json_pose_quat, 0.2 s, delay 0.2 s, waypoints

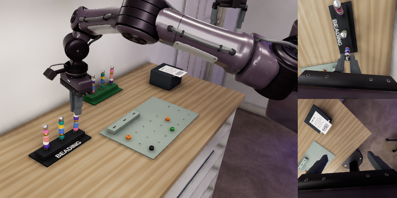R 555 -229 1209, 0 0 -100, -43 -90 0, 110. L 566 433 992, 0 0 -100, 100 6 0, 14. Base. Camera -205 831 1509, 65 -59 -47, -62 -77 11
{"right": {"position": [0.555, -0.229, 1.209], "rotation": [0.000, -0.976, 0.218, 0.001], "gripper": 0.110}, "left": {"position": [0.566, 0.433, 0.992], "rotation": [0.001, -0.687, -0.727, 0.000], "gripper": 0.014}, "base": [0.000, 0.000, 0.000]}

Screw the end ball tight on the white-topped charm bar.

{"right": {"rotation": [-0.001, -0.976, 0.216, 0.000]}, "left": {"position": [0.566, 0.432, 0.992], "rotation": [0.000, -0.683, -0.730, -0.001], "gripper": 0.020}, "base": [0.000, 0.000, 0.001]}
